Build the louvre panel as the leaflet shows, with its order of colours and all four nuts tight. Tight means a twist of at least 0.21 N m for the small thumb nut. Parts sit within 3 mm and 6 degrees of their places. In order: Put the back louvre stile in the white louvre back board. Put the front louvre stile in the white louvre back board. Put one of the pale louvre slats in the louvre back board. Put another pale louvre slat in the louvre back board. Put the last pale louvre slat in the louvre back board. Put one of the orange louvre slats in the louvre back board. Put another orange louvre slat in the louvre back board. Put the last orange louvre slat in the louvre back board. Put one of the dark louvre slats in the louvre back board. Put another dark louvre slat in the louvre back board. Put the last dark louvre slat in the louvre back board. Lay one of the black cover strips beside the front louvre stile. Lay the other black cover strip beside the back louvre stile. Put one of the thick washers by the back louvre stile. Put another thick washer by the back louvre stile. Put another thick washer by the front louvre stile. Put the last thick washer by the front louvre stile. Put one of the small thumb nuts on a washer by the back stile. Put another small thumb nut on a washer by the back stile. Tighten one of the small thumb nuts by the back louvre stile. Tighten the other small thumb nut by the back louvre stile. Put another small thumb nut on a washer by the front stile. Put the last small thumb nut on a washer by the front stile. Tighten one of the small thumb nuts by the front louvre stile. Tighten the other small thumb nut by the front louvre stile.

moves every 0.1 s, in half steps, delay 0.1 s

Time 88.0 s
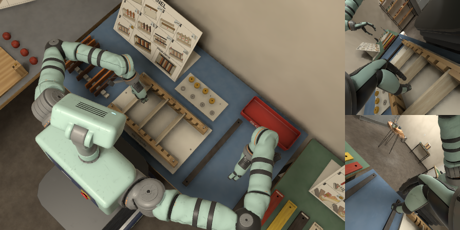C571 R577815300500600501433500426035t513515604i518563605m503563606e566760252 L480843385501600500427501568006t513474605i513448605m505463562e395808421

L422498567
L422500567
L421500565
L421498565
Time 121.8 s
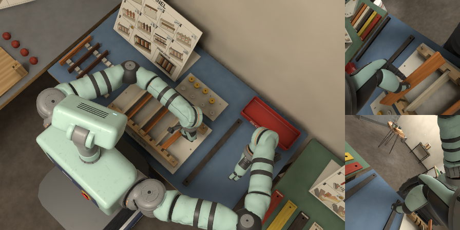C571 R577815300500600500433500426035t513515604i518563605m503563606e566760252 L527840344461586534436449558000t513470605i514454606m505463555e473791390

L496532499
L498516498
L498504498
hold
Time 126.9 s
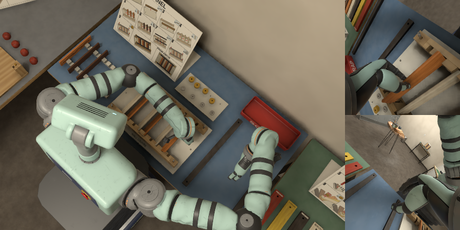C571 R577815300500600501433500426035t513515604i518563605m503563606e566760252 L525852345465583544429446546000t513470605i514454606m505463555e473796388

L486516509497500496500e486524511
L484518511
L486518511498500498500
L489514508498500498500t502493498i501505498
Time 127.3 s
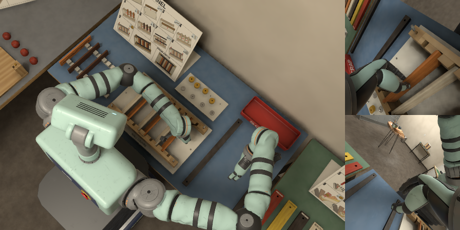C571 R577815300500600500433500426035t513515604i518563605m503563606e566760252 L523856347467584543428448546000t513470605i514454606m505463555e470800391

L493506506t501498500i500502500
Lt500501500i500499500
Lt500502500i500499500
Lt500502500i500498500
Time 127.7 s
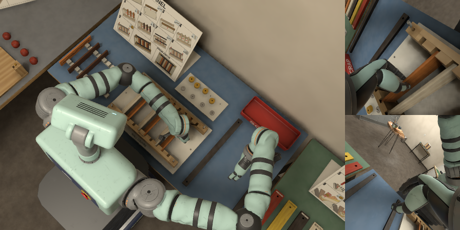C571 R577815300500600501433500426035t513515604i518563605m503563606e566760252 L522858348467585542428449547001t513471605i513453606m505463555e468801393

Lt500502500i499498500
Lt500504500i499496500
Lt500502500i499496500m500500502
hold
Lm500502504
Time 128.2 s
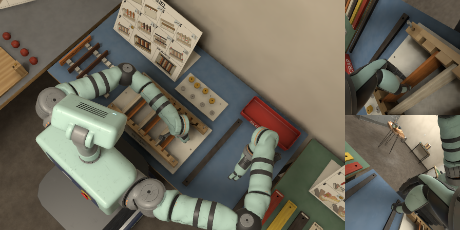C571 R577815300500600500433500426035t513515604i518563605m503563606e566760252 L522858348467585542428449547006t512475605i513449606m505463555e468801393

Lt500499499i500499499m500501504
hold
Lm500500502
Lm500500502
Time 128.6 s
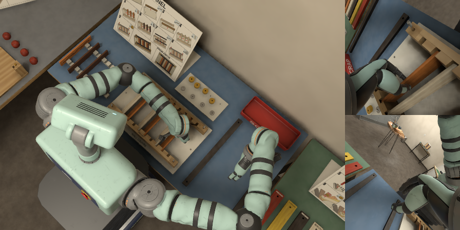C571 R577815300500600501433500426035t513515604i518563605m503563606e566760252 L522858348467585542428449547005t513474605i513448605m505464559e468801393

Lm500500502
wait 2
L501486494
L506472489497500496500
L505464493485498487500
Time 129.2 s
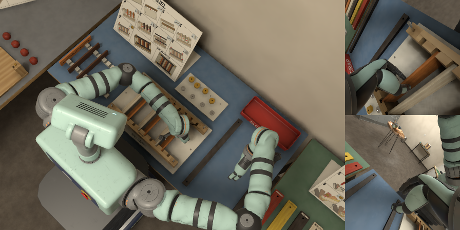C571 R577815300500600500433500426035t513515604i518563605m503563606e566760252 L522857348467585542428449547005t513474604i513447605m505464562e469801392

L500458498471496477500
L495454503461496467500
L489454508454496463500
L477460519459496468500
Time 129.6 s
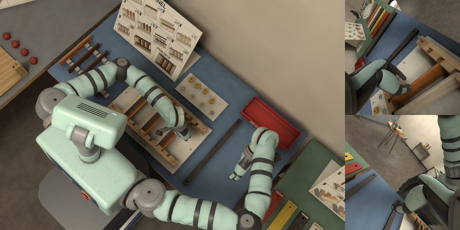C571 R577815300500600501433500426035t513515604i518563605m503563606e566760252 L524849346481595524420471553005t512474604i513447605m505464562e461803400

L464472532469498476500e413550542
L444486548483502487500e411534543
L429496561495504495500
L422498567498504500500
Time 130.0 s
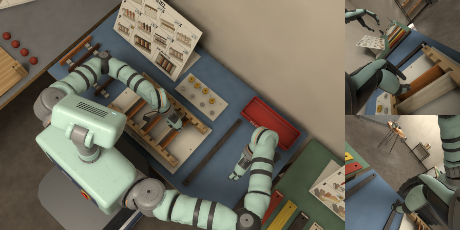C571 R577815300500600501433500426035t513515604i518563605m503563606e566760252 L517843352500600501417500556005t512474604i513447605m505464562e442813411

L418498568500504502500
L418498568500504502500
L420498567500506502500
L420500569500506502500e397484517
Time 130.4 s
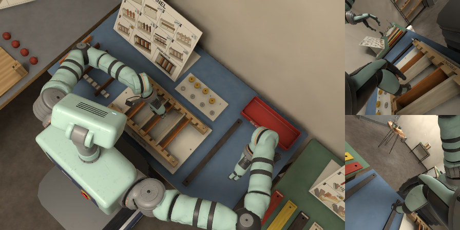C571 R577815300500600501433500426035t513515604i518563605m503563606e566760252 L499843367501600500419501558005t512474604i513447605m505464562e420811420

L420500569500504502500e394482509
L420498569500504502500e396472503
L418498568500506502500
L418500568498506502500
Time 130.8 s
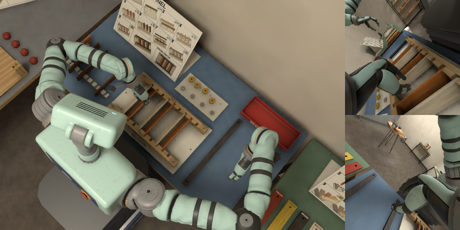C571 R577815300500600501433500426035t513515604i518563605m503563606e566760252 L482843382501600500421501561005t512474604i513447605m505464562e396806422

L420500569500504502500
L420500569500504502500
L420500569500506502500
L420500567500506502500
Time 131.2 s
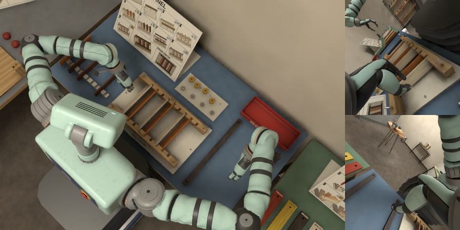C571 R576815300500600501433500426035t513515604i518563605m503563606e566760252 L467843395501600500423501563005t512474604i513447605m505464562e375796418

L423502565498504500500
L434522556495504497500
L450542543495504495500
L470544524495502495500
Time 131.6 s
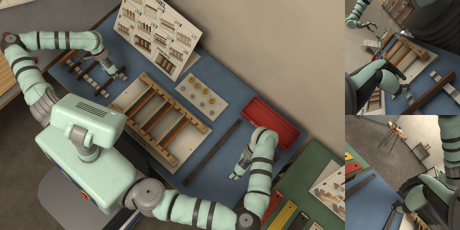C571 R576815300500600501433500426035t513515604i518563605m503563606e566760252 L450844410502600499425502566005t512474604i513447605m505464562e363788413

L487536509495500495500
L496518501
L499504496
L499498496
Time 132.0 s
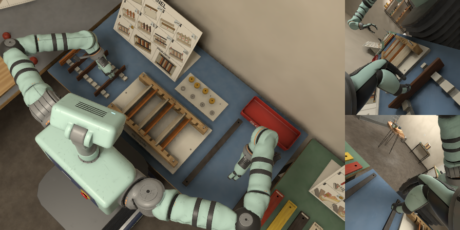C571 R576815300500600500433500426035t513515604i518563605m503563606e566760252 L445853415506600494426508567005t512474604i513447605m505464562e361792411

hold
hold
hold
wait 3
L502506498500500498500
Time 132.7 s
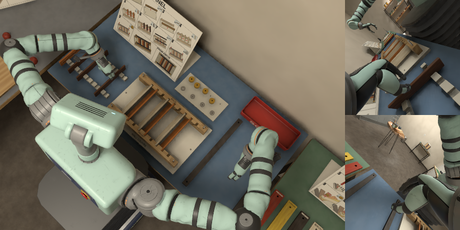C571 R576815300500600500433500426035t513515604i518563605m503563606e566760252 L445853414506600495426508567005t512474604i513447605m505464562e361792411

L502516498
L500522498
L500522498
L500520498
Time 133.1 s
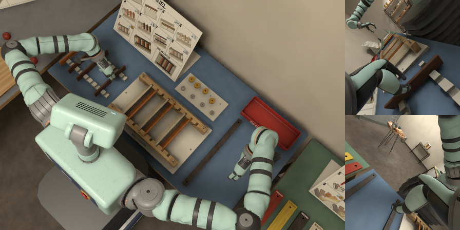C571 R576815300500600500433500426035t513515604i518563605m503563606e566760252 L445858414507600494426509567005t512474604i513447605m505464562e362795410

L500516498
hold
L498500498
Lt500498500i500501500
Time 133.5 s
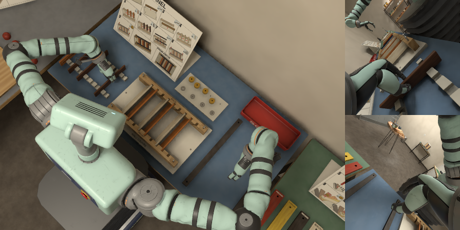C571 R576815300500600500433500426035t513515604i518563605m503563606e566760252 L445861414507600494426509567005t512474604i513447605m505464562e362798410

Lt500496500i500504500
hold
Lt500496500i500504500
Lt500497500i500504500
Lt500496500i500504500
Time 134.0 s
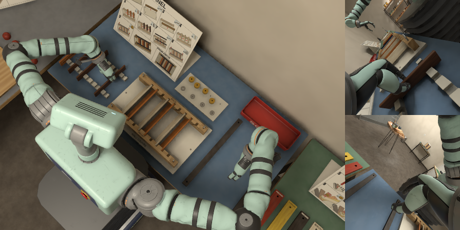C571 R576815300500600500433500426035t513515604i518563605m503563606e566760252 L445861414507600495426509567001t513470604i513450605m505464562e362798410

Lt500498499i500503499
Lt501495498i501505498m500500498
Lm500500497
Lt501493498i501506498
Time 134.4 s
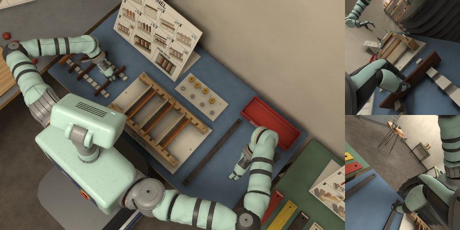C571 R576815300500600500433500426035t513515604i518563605m503563606e566760252 L445861414507600495426509567000t513470604i513452605m505464562e362798410

Lm500500497
Lm500500497
hold
L500494498
L500480498m500499498
L500460500
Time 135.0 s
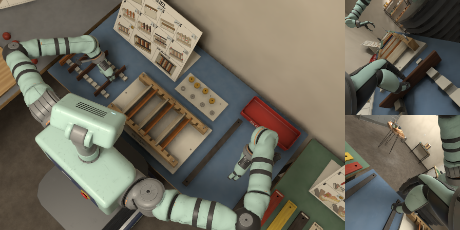C571 R576815300500600500433500426035t513515604i518563605m503563606e566760252 L445861414507600495426509567000t513469604i513452605m505464557e362798410

L498432498
L500408498
L505402493500500502500
L515406485503500504500
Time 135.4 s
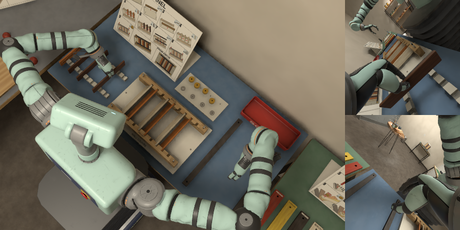C571 R576815300500600500433500426035t513515604i518563605m503563606e566760252 L446847414507600495426508567000t513469604i513452605m505463555e361788411

L538434464508500509500
L560464445513500516500
L574484434516500519500
L581494428519500521500
